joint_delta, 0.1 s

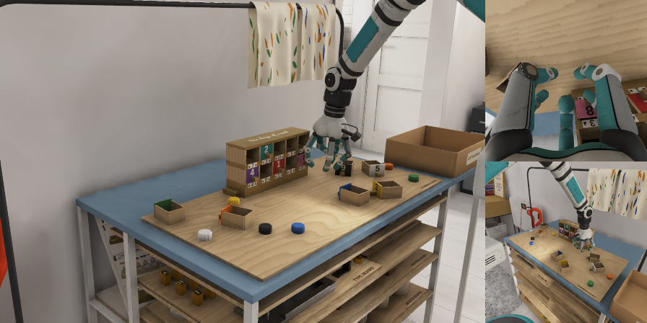R joints 25 47 93 4 32 -40, 617 -246 63, 13 -3 -99, 97 22 13, 48, tips 0 -35 147, 33 -11 147, 24 33 147, 13 -17 93, -39 -13 146. Torso joints 655. Base. Camera 83 1043 487, 51 -80 -30, -84 -54 1

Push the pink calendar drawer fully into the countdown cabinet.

R499507487499506502500t500500499i501500500m500500500r500500500l500500500 B500500500
